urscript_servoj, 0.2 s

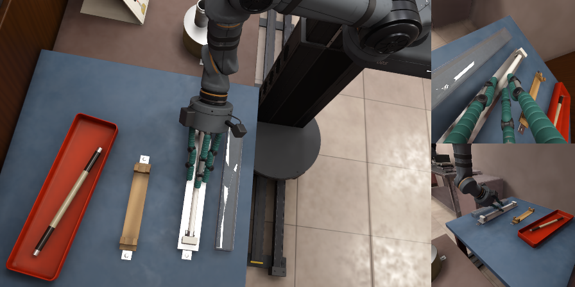R joints 45 37 68 117 88 57 -113, 432 -403 891, 74 -1 -67, 67 0 74, 31. Torso joints 871. Camera 661 -477 1754, -35 12 -93, -9 98 16
servoj([0.7785, 0.6542, 1.1874, 2.0473, 1.5326, 1.0013, -1.9677])
rq_move(194)
set_torso([0.871])

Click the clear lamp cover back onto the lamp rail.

servoj([0.7782, 0.6547, 1.1306, 2.0846, 1.5175, 0.9963, -1.9411])
rq_move(114)
